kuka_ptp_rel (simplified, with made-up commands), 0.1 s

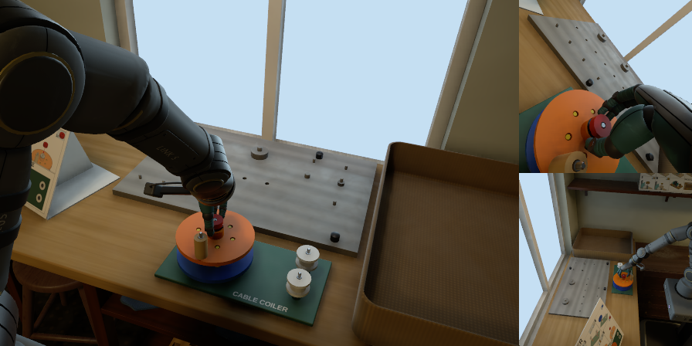R joints 52 16 37 125 38 12 -64, 469 -62 102, -1 1 -100, 98 17 -1, 35, tips 13 15 104, 20 63 105, 6 63 105. Torso joints 574. Base. Camera -70 -318 613, 78 26 -56, 34 -94 4

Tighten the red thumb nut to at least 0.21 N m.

PTP_REL {A1 -0.51, A2 4.16, A3 -0.69, A4 -5.40, A5 -5.42, A6 8.40, A7 -5.65}
GRIP(34.2)
